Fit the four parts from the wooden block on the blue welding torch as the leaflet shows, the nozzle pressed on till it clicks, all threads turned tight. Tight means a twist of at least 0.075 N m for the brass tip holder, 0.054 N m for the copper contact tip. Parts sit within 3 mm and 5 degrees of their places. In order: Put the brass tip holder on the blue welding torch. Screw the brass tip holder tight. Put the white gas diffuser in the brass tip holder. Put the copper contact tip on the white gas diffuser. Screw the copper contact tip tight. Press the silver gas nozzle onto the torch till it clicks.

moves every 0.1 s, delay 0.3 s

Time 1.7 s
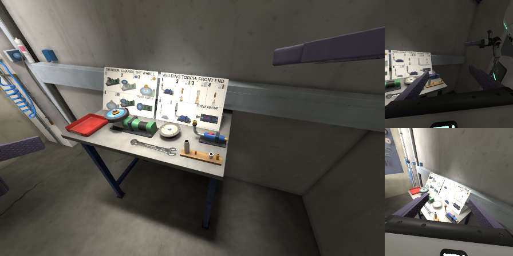C538 R549515326452529583588509547128e636542249 L443538285580507560558467426128e386591197 E493538

hold
B500500496
B502500486
B504500473
B505500460
R501500500 L501500501 B506500449
B508499439
R501500500 B509499432
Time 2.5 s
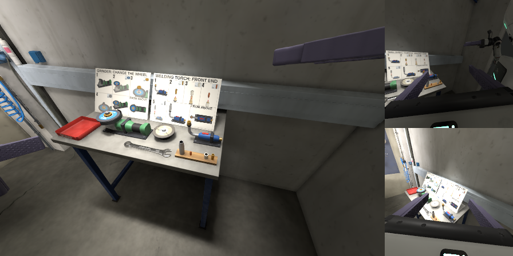C538 R549515325452529583588509547128e636542251 L443538285580507560558466426128e387591194 E493538

B510499428
B510500426
L500500500 B509500426
B509499429
B508499435
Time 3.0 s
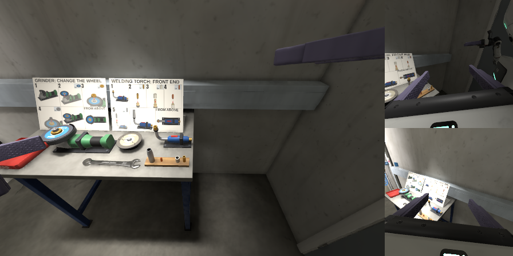C538 R549515325452529583588509547128e636543249 L443538285580507560558467426128e386591197 E493538

B507500443
B506500453
L499500499 B505500465
B503500478
R499500500 L499500499
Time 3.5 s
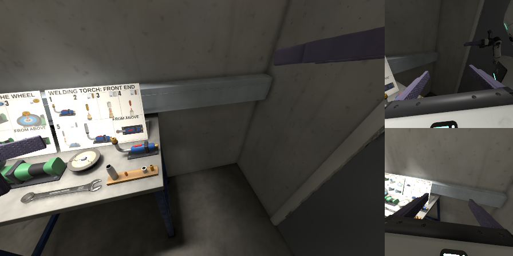C538 R549515325452529583588509548128e636543249 L443538285580507560558467426128e386591197 E493538

hold
R499500500
hold
hold
hold
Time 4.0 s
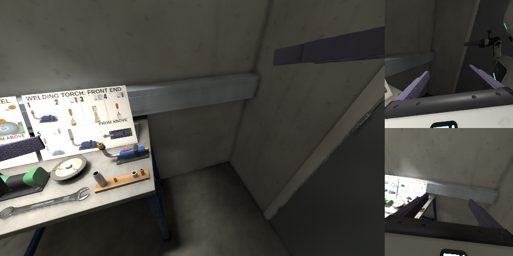C538 R549515325452529583588509547128e637542249 L443538285580507560558467426128e387591197 E493538

hold
E508501
E532505
E564511
E591516
E602517
E591515
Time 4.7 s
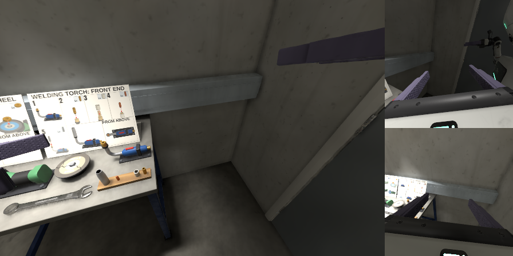C539 R555515322458529586591509541128e637542239 L447538289584507554553467422128e384591205 E497539

E562510
hold
hold
hold
hold
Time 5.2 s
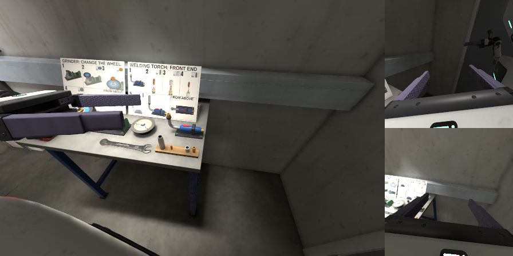C543 R589514289500529596600509497128e626541179 L476537307599507512514467407128e384590259 E523543

hold
hold
L502510510501498502460
L504521522501496505460
L506530533502495507460
L507536539502494509460
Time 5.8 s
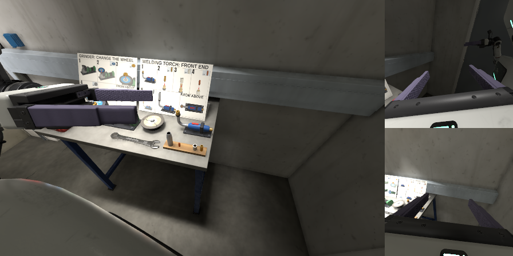C544 R590513287502529596599509495128e625541176 L479540311599509511514468406128e384590262 E525543

L508539542502493510460
L508540543502492511468
L510541541502492511500
L512542540502492512500
L514543538501492513500e488468527
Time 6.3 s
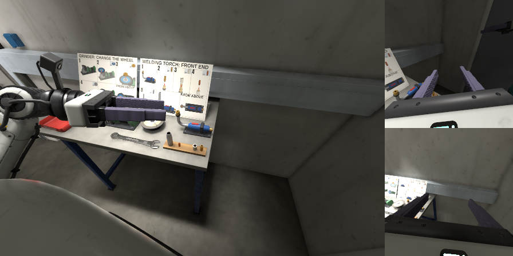C544 R590513287503529596599509495128e625541176 L483560332594525523529474408056e381584266 E525543

L516542535501491513500
L516539526500491513500
L514535517500492512500e501470531
L513533512499493513500e512497528
L514537504498491515500e525524527
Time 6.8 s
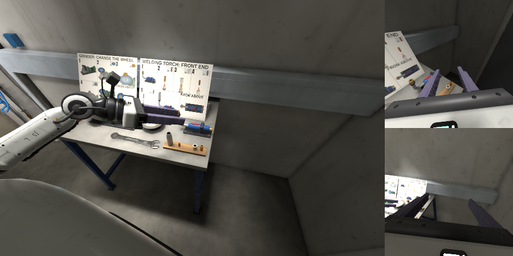C544 R590513287503529596599509495128e625540176 L491580348583544534545483412056e376567281 E525543

L516540494497489518500
L512535480495490518500
L507527472495491517500e533524521
L502520474496493513500e526515515
L500513481497496508500
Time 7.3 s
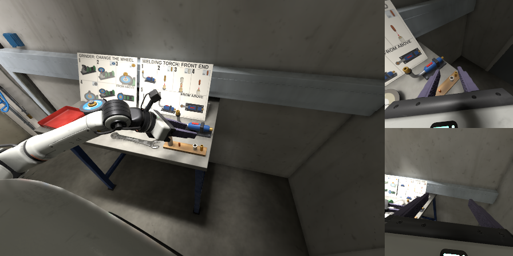C544 R590513287503529596599509495128e625540176 L498600347560567543562495421056e389577296 E525543

L499507490497498504500
L500503496
hold
hold
hold
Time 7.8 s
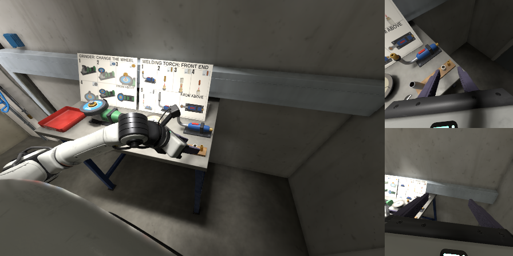C544 R590514287503529596599509495128e625541176 L499607338547577543568500427056e398583300 E525543

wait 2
L503502503489487499470
L507505507478474497500
L510507508474467496500
L509507508474464497500e543503523
L509505507475462499500e533486529
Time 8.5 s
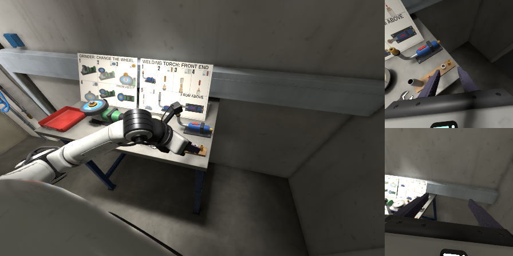C544 R590514287503529596599509495128e625541176 L501608340540584537583484447056e406587303 E525543

L508505508477461500500e527475530
L509505508479460502500e525472528
L508505508480459503500e526471525
L508504508482458505500e526470522
L508504508485458506500e526470519
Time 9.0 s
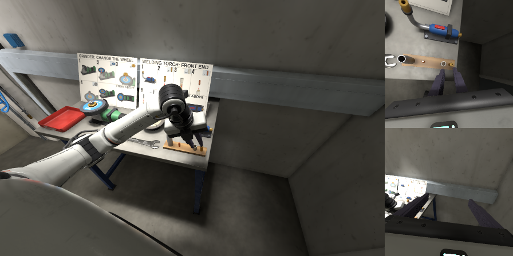C544 R590513287503529596599509495128e625540176 L505611344521596520595475518026e425580318 E525543

L508503507488462507500e524470516
L507502506491468507500e521473512
L504501504495481504500e512485506
Le503495502
L500500499500499500500
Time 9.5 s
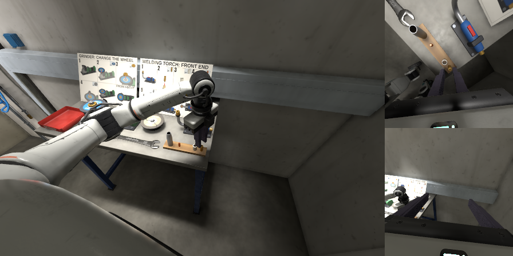C544 R590514287503529596599509495128e625540176 L509613348501600502559498581026e438564327 E525543

hold
L500500500
hold
hold
hold
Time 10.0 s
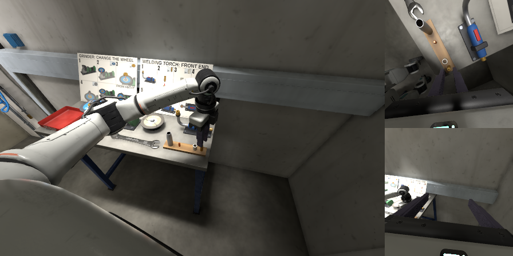C544 R590513287503529596599509495128e625540176 L509613348499600500554500584026e439563328 E525543

L500507500e497498500
L500514500e496496501
L499518500e495500500
L499518501
L500516500
L501514500
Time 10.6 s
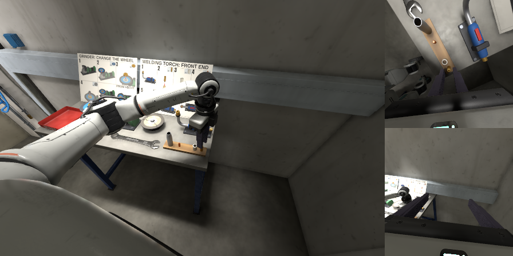C544 R590514287502529596599509495128e625541176 L509617348499600500554500584026e438562328 E525543

L500508500
hold
L500500500
L500500500500500499474
hold
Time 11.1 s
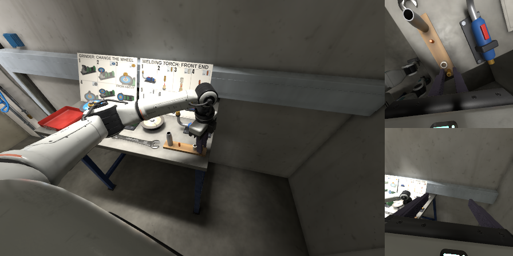C544 R590513287503529596599509495128e625540176 L509624348499600500554500584026e438564327 E525543

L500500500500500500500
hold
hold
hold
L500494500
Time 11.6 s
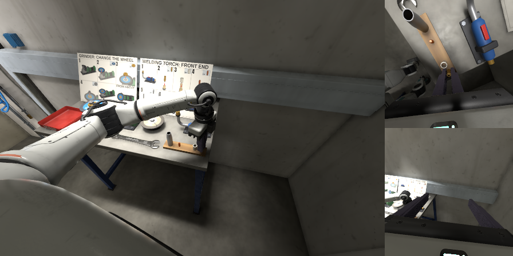C544 R590513287502529596599509495128e625540176 L509624348500600500554500584012e437564327 E525543

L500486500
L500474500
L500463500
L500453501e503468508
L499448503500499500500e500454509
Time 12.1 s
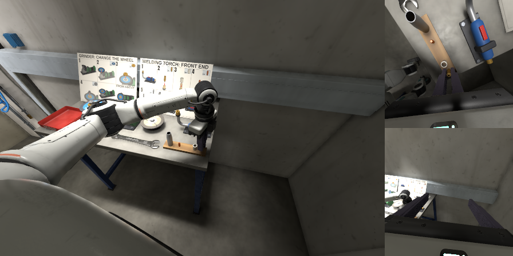C544 R590513287502529596599509495128e625540176 L509620348500600500554500584013e438562328 E525543

L492449511500493500500e494453506
L486456521499487500500e492458503
L479471534499481500500e492470500
L474485543500476500500e491484499
L472495547500473500500
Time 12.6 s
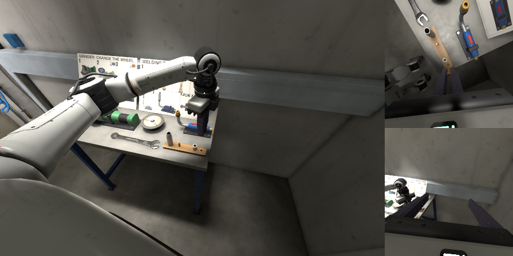C544 R590514287502529596599509495128e625541176 L507595352500600501548499588012e436541331 E525543

L472500547501473500500
L473502545501474501500
L475502542501476501500
L481502533501482500500
L486502523502488500500
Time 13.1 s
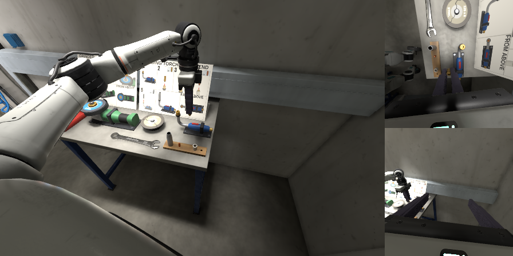C544 R590514287503529596599509495128e625541176 L493589375500600499504501600012e434536331 E525543

L493501512501493501500
hold
L501500500501500500500
hold
hold
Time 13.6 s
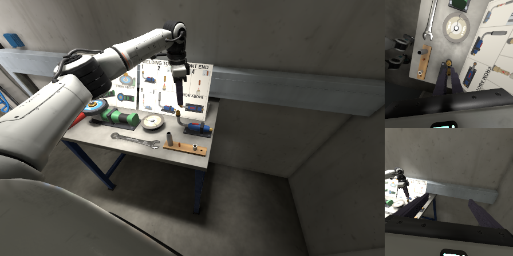C544 R590514287503529596599509495128e625541176 L485589388500600499478500598012e438535331 E525543

hold
hold
L494508499
L488515498
L489516499
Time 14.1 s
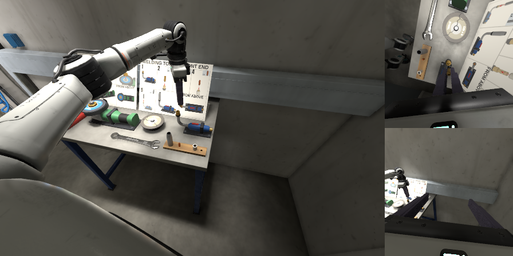C544 R590514287503529596599509495128e625541176 L485589388500600500478500598012e437536331 E525543

L495511500
L498509499
L499508500500504500500
L500508500499525501500
L500508500499548501500
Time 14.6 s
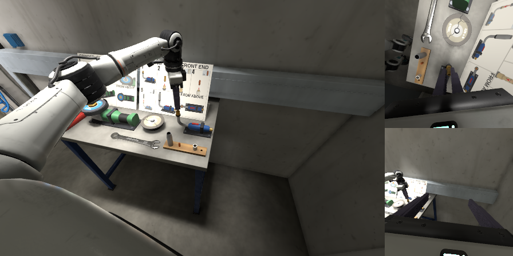C544 R590514287502529596599509495128e625541176 L481595387501600501478500598012e432539331 E525543

L500508500500558501500
L500508500500560501500
L500508500500560501500
L500508500500560501500
L500508500500561501500
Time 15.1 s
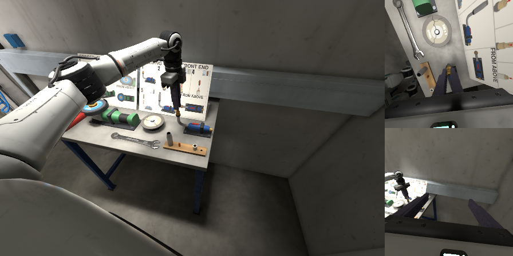C543 R590514287502529596599509495128e625541176 L481596388500600500564500577012e432539331 E525543

L500508500499561501500
L500508499499560501500
L500508499500560500500
L500508499499561500500
L500508499499561501500
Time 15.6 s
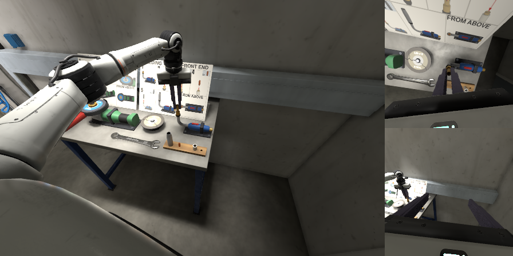C543 R590514287502529596599509495128e625541176 L481596388500600501599500487012e433538331 E525543

L499508499499560501500
L499508500499560501500
L499508500500560501500
L499508500500560501500
L499508500500561501500
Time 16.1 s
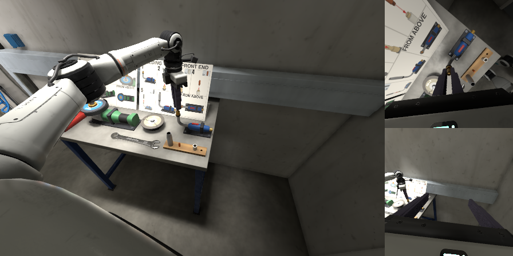C543 R590514287502529596599509495128e625541176 L482596388501600500531500405012e432538331 E525543

L499508500500561501500
L499508500500560501500
L499508500500560501500
L499508501500560501500
L499508501500560501500
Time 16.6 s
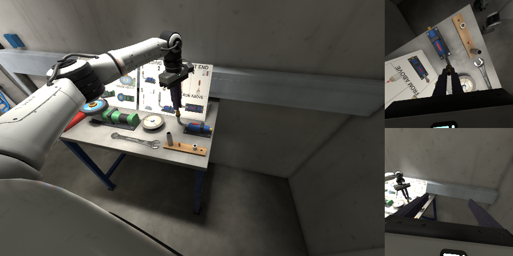C543 R590514287502529596599509495128e625541176 L481596388501600500428501431012e432538331 E525543

L499508501500560501500
L499508501500557501500
L500508501500536501500
L500508501500513501500
hold
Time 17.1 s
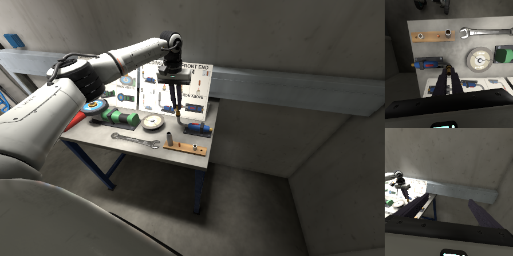C543 R590514287502529596599509495128e625541177 L481596388500600500405500533012e432537331 E525543

hold
L500502501
L500498501
L500497501
hold
hold
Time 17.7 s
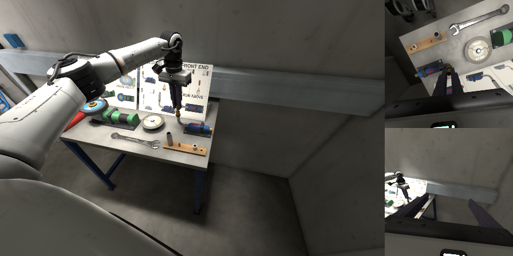C544 R590514287502529596599509495128e625541176 L481596387500600499410500543012e432537331 E525543

L500497501501501500511
L500497501501497500500
L500497501500476500500
L500497501500453500500
L500499500500443500500
L501501500500441500500
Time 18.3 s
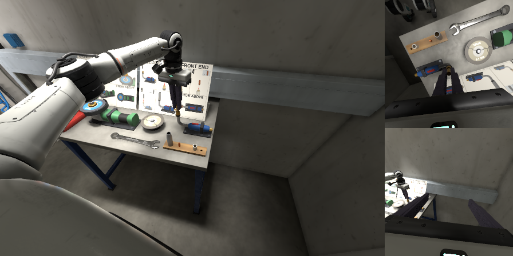C544 R590514287503529596599509495128e625541176 L481595387500600500402500520023e432537331 E525543

L500501500500441500500
L500501500500441500500
L500501500500441500500
L500501500500441500500
L500501500500441500500
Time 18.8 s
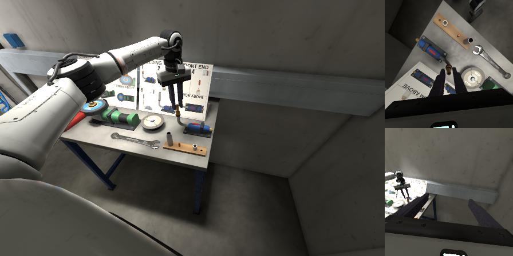C544 R590514287503529596599509495128e625541176 L481595387500600500430500429023e433538331 E525543

L500501500500441500500
L500501500500441500500
L500501500500441500500e500498500
L500501500500441500500
L500501500501441500500
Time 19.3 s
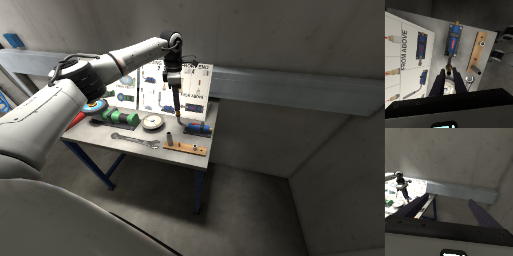C544 R590514287502529596599509495128e625541176 L481596387500600500532500405023e433538331 E525543

L500501500501441500500
L500501500500441500500
L500501500500441500500
L500501500500441500500
L500501500500441500500
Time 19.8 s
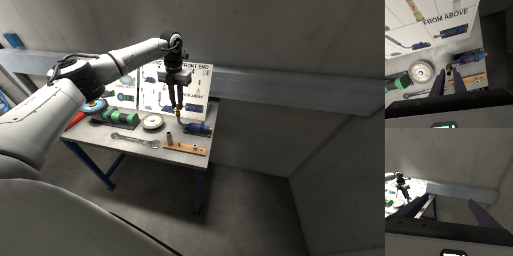C544 R590513287503529596599509495128e625540176 L481596387500600500599500487023e432538331 E525543

L500501500500441500500
L501501500500442500500
L500501500500442500500
L500500500500441500500
L500500500500445500477
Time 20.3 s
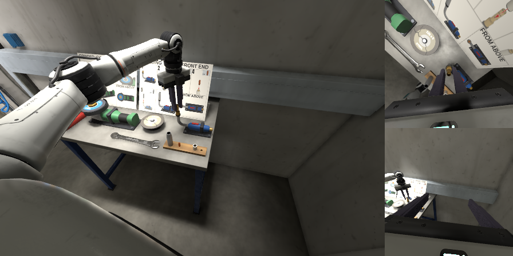C544 R590513287503529596599509495128e625540176 L481597387500600500547500588023e433539331 E525543

L500501500500466500500
L500501500500492500500
L500500500500523500500
L500500499500547500500
L500500500500558500500
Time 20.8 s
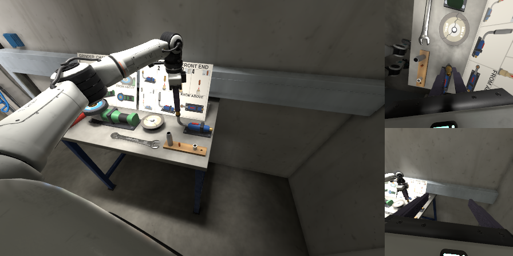C544 R590513287502529596599509495128e625540176 L481597387500600500492500600014e433540331 E525543

L500500500500560500500
L500500500500559500500
L500500500500559500500
L500500500500559500500
L500500500500560500500
